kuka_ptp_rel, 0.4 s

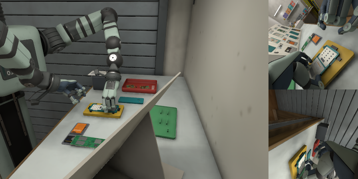R joints 124 5 51 142 4 52 -111, 333 86 55, 74 21 -64, -28 96 -1, 28, tips 13 11 90, 13 67 92, 5 37 62, -8 34 55. L joints 123 45 43 120 24 -10 -89, 431 121 16, 1 2 -100, -29 96 2, 29, tips 13 -11 90, 13 -68 92, 6 -37 62, -8 -34 55. Torso joints 670. Base. Camera 773 -390 376, -37 83 -41, 91 41 1

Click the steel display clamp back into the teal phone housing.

R: GRIP(28.3)
L: PTP_REL {A1 1.15, A2 0.26, A3 0.17, A4 0.48, A5 0.56, A6 -0.60, A7 0.63}
L: GRIP(28.5)
